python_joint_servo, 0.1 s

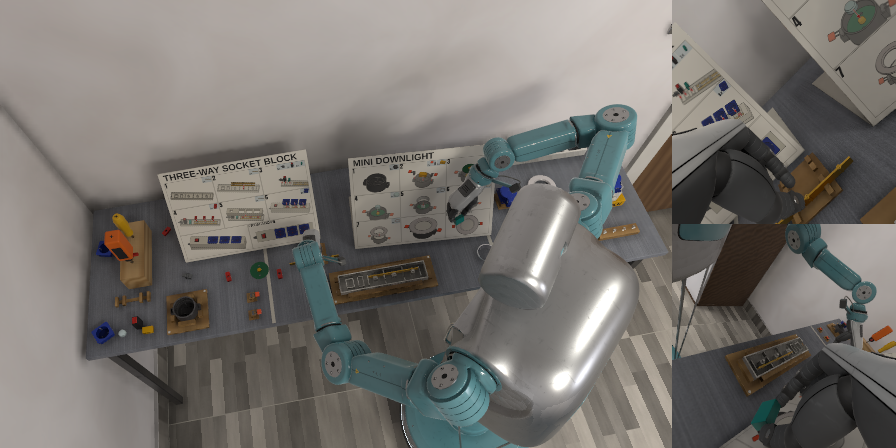R joints 72 86 -85 133 94 -44 -31, 329 -252 154, 0 0 -100, 34 94 0, 13, tips 15 26 124, 16 64 126, 7 45 63. L joints 54 13 -46 68 45 -61 -9, 603 61 70, 0 0 -100, -74 68 0, 1, tips 15 -35 125, 16 -58 126, 6 -44 74. Torso joints 319. Base. Camera 56 536 1498, 34 -36 -87, -77 -63 -4
right.servo_j([1.265, 1.498, -1.490, 2.321, 1.635, -0.761, -0.545])
right.gripper.move(0.013)
right.move_thumb(0.015, 0.026, 0.124)
right.move_index(0.016, 0.064, 0.126)
right.move_middle(0.007, 0.045, 0.063)
left.servo_j([0.948, 0.221, -0.801, 1.180, 0.787, -1.059, -0.158])
left.gripper.move(0.001)
left.move_thumb(0.015, -0.035, 0.125)
left.move_index(0.016, -0.058, 0.126)
left.move_middle(0.006, -0.044, 0.074)
torso.move(0.319)
base.move(0.000, 0.000, 0.000)

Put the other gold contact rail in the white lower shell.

right.servo_j([1.266, 1.499, -1.488, 2.321, 1.636, -0.763, -0.543])
right.gripper.move(0.000)
right.move_thumb(0.016, 0.040, 0.121)
right.move_index(0.017, 0.051, 0.122)
left.servo_j([0.932, 0.182, -0.812, 1.110, 0.758, -1.001, -0.160])
left.gripper.move(0.008)
left.move_thumb(0.015, -0.030, 0.125)
left.move_index(0.015, -0.064, 0.126)
